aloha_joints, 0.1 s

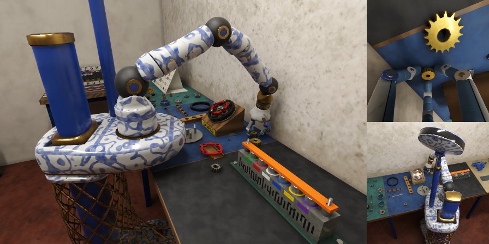R joints -18 59 0 79 20 43 -147, 565 224 18, -7 22 -97, -86 48 17, 32, tips 0 -24 145, 21 11 146, -21 12 146. Torso joints 577. Base. Camera 225 -709 509, 0 91 -41, 100 -2 -4
[-0.313, 1.027, -0.004, 1.387, 0.350, 0.758, -2.571, 0.23, 0.000, -0.024, 0.145, 0.021, 0.011, 0.146, -0.021, 0.012, 0.146, 0.577, 0.000, 0.000, 0.000]

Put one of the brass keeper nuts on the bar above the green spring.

[-0.342, 1.026, -0.028, 1.386, 0.335, 0.756, -2.543, 0.23, 0.000, -0.025, 0.146, 0.021, 0.011, 0.146, -0.021, 0.011, 0.146, 0.577, 0.000, 0.000, 0.000]
